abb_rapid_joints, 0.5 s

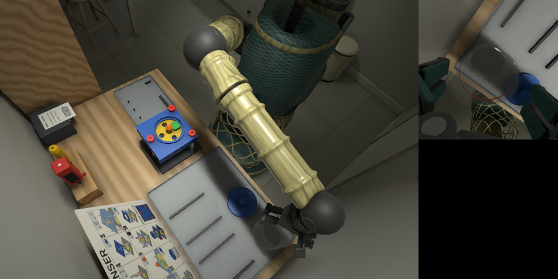R joints 124 -11 72 70 130 81 65, 668 359 155, 0 0 -100, 12 -99 0, 112. Torso joints 472. Camera 916 192 879, -42 -22 -88, -60 80 9
MoveAbsJ [123.6,-11.3,71.6,69.8,130.0,81.3,65.4], vmax, fine, tool0;
g_MoveTo 111.9;
Set_torso [472.1];

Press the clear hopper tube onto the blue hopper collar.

MoveAbsJ [121.7,-11.6,70.1,71.1,128.8,78.6,66.7], vmax, fine, tool0;
